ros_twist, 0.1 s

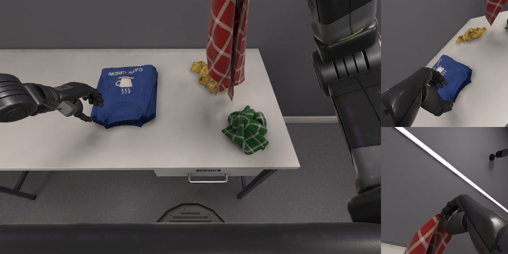R 515 -95 1433, 74 0 -67, 66 -17 73, 0, tips 15 43 122, 21 57 125, 4 58 125, -13 53 121, -28 55 109. L 401 303 1034, 9 -2 -100, -96 25 -9, 42, tips 15 -19 124, 21 -75 125, 4 -75 125, -13 -76 122, -28 -77 109. Base. Head 0 57. Camera 61 1 1469, 54 0 -84, 0 -100 0

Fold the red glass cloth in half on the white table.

right_twist: {linear: {x: -0.008, y: -0.001, z: -0.001}, angular: {x: 0.04, y: 0.00, z: 0.00}}
right_gripper: {position: 0.000}
right_thumb: {thumb_x: 0.000, thumb_y: 0.000, thumb_z: 0.000}
right_index: {index_x: 0.000, index_y: 0.000, index_z: 0.000}
right_middle: {middle_x: 0.000, middle_y: 0.000, middle_z: 0.000}
right_ring: {ring_x: 0.000, ring_y: 0.000, ring_z: 0.000}
right_little: {little_x: 0.000, little_y: 0.000, little_z: 0.000}
left_twist: {linear: {x: 0.000, y: 0.000, z: 0.000}, angular: {x: 0.00, y: 0.00, z: 0.00}}
left_gripper: {position: 0.041}
left_thumb: {thumb_x: 0.000, thumb_y: 0.000, thumb_z: 0.000}
left_index: {index_x: 0.000, index_y: 0.000, index_z: 0.000}
left_middle: {middle_x: 0.000, middle_y: 0.000, middle_z: 0.000}
left_ring: {ring_x: 0.000, ring_y: 0.000, ring_z: 0.000}
left_little: {little_x: 0.000, little_y: 0.000, little_z: 0.000}
cmd_vel: {linear: {x: 0.000, y: 0.130}, angular: {z: 0.01}}
head: {pan: 0.00, tilt: 0.00}
